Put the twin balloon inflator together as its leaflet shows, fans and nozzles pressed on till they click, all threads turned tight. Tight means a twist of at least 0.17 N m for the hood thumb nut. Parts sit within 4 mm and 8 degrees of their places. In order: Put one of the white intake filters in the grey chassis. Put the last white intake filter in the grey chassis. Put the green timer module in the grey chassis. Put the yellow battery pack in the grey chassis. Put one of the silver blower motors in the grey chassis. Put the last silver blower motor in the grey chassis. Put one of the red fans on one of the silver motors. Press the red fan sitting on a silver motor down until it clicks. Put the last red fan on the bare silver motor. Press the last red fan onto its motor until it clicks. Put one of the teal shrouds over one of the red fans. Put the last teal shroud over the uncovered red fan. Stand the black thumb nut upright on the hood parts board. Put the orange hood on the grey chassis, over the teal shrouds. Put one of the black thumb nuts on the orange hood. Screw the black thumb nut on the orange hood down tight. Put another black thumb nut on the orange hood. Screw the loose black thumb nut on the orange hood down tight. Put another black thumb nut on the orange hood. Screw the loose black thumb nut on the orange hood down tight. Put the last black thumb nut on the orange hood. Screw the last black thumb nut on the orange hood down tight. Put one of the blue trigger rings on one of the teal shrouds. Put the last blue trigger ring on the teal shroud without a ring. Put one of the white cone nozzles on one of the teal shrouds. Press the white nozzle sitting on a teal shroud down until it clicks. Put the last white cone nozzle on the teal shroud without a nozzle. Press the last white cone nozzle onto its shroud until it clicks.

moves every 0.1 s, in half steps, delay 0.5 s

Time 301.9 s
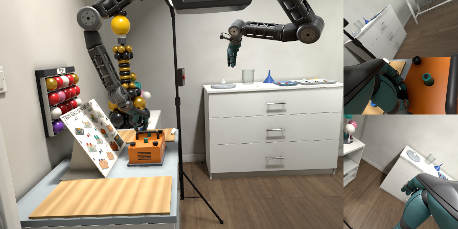C513 R588522648500600500506500600096t515488623i521606624m504606625r487607622e661483571 L458593582500600500426500433017t515471624i524439625m506439625r490457556e415459563

L500500500t500502500i500498500m500498500
Lt500504500i500496500m500496500
Lt500506500i500493500m500493500r500501503
Lt500503500i500493500m500493500r500502506
Li500496500m500496500r500502508
Lt500499500
L502500501500480500500i499500500r500501504
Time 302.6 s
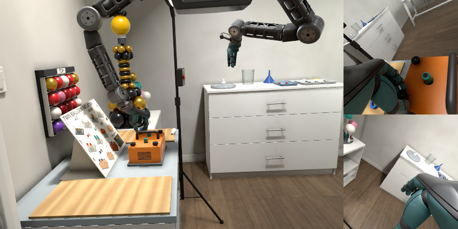C513 R588522648500600500506500600096t515488623i521606624m504606625r487607622e661483571 L458593583500600500425500434020t515473624i524437625m506437625r490457555e414459564

L503500502500442500500
L503500499500412500500r500500502
L498500499499396502500
L494500501501386503500
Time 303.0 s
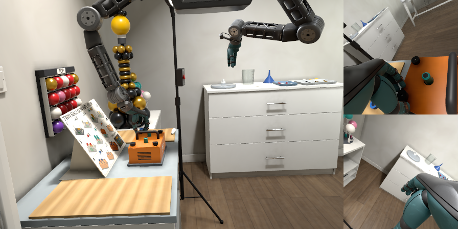C513 R588522648500600500506500600096t515488623i521606624m504606625r487607622e661483571 L458593583500600500425500434031t515477624i524431625m506431625r490459562e414459564

L497500501501384503500
L498502499501384503500e551534442
L497500501501382503500
L499500502501382503500
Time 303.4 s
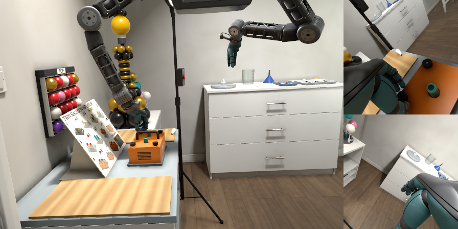C513 R588522648500600500506500600096t515488623i521606624m504606625r487607622e661483571 L459593583501600500463500407030t515476624i523430625m506431625r490460566e417460556

L499500497499384502500e573544456
L498500499499384502500
L499500502499384502500
L502500501499382502500e585550485
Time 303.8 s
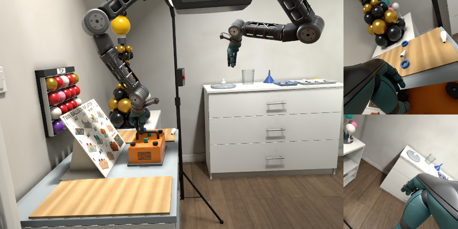C513 R588522648500600500506500600096t515488623i521606624m504606625r487607622e661483571 L458593583501600500545500411030t515476624i523430625m506431625r490460566e425466542

L502500501501382503500
L499500502501384503500t500495500i500504500m500504500e584546506
L501500498499384502500
L500500500499384502500i500504500m500504500e575540524
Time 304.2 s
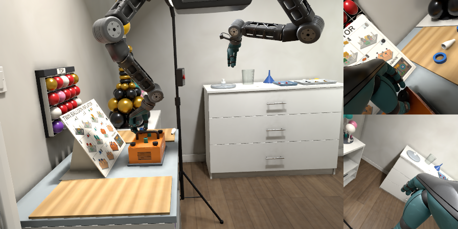C513 R587522648500600500506500600096t515488623i521606624m504606625r487607622e661482571 L457593582501600500597499475030t515476624i523430625m506431625r490460566e440475532

L500500500499386502500t500501500i500504500m500504500
L500498500499406502500i500504500m500504500
L501500498497486501500i500504500m500504500
L500500500500566500500i500504500m500505500e458482485
